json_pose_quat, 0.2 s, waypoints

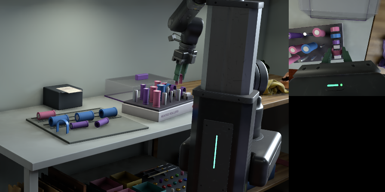R 466 340 130, 5 19 -98, 97 -25 0, 33. Base. Camera -1404 -274 514, 90 37 -23, 39 -92 6
{"arm": {"position": [0.466, 0.340, 0.130], "rotation": [0.060, -0.786, -0.610, -0.081], "gripper": 0.033}, "base": [0.000, 0.000, 0.000]}

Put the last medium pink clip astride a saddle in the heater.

{"arm": {"position": [0.466, 0.341, 0.117], "rotation": [0.065, -0.783, -0.613, -0.081], "gripper": 0.001}}
